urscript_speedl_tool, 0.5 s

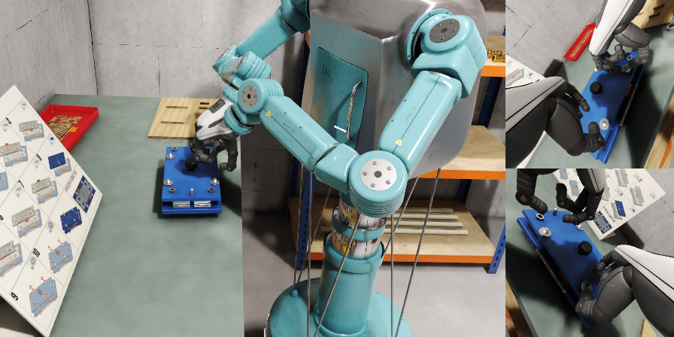R -71 570 1089, 0 100 0, -91 0 -41, 7, tips 17 31 107, 18 61 109, 6 44 67. L -58 542 963, 0 100 0, 91 0 -40, 13, tips 17 -27 107, 17 -67 108, 6 -44 74. Base. Camera 635, 2 49 87, 100 -5 0

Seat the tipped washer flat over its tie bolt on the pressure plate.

speedl(in_tool([0.000, 0.000, 0.015, 0.00, 0.00, 0.00]), a=5) # right
rq_move(244) # right
set_thumb([0.000, 0.000, 0.000]) # right
set_index([0.000, 0.000, 0.000]) # right
set_middle([0.000, 0.000, 0.000]) # right
speedl(in_tool([0.000, 0.000, 0.000, 0.00, 0.00, 0.00]), a=5) # left
rq_move(222) # left
set_thumb([0.000, 0.000, 0.000]) # left
set_index([0.000, 0.000, 0.000]) # left
set_middle([0.000, 0.000, 0.000]) # left
set_base([0.000, 0.000, 0.000])
